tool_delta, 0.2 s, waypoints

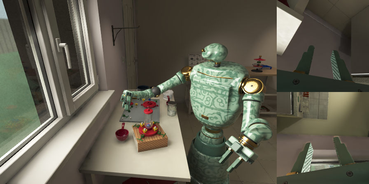R -82 424 871, 8 -13 -99, 31 -94 15, 44. L 367 569 522, -59 80 -13, 28 5 -96, 36. Base. Camera 1525, -1 37 93, 100 4 0

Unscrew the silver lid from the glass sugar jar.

R500501498500500500500 L500499499500500500500 B480479486
